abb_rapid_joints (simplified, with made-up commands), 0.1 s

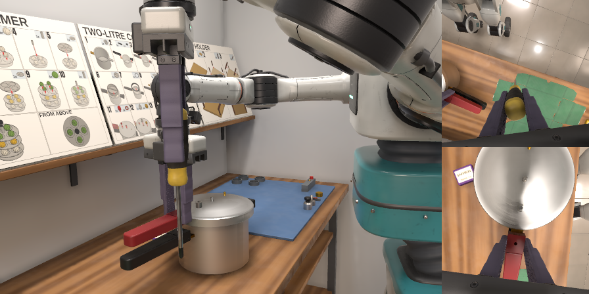R joints 88 -6 -86 63 87 -93 -2, 484 79 146, 0 0 -100, -94 34 0, 34. L joints 118 66 -87 108 -70 113 -119, 380 330 328, 0 0 -100, -26 97 0, 29. Torso joints 372. Base. Camera 194 789 412, 26 -95 -16, -97 -26 -3
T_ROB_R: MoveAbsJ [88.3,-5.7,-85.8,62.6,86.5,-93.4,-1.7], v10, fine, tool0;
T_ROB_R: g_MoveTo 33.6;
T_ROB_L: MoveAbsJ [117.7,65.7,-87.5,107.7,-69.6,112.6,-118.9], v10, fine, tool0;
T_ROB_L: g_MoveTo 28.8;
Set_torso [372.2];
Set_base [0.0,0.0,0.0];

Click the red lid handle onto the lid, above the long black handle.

T_ROB_R: MoveAbsJ [87.3,-5.6,-86.2,62.6,86.0,-92.2,-2.3], v50, fine, tool0;
T_ROB_R: g_MoveTo 23.6;
T_ROB_L: MoveAbsJ [117.6,65.5,-87.5,107.1,-69.7,112.7,-119.1], v30, fine, tool0;
T_ROB_L: g_MoveTo 0.2;
Set_torso [371.4];
Set_base [0.0,0.1,0.0];
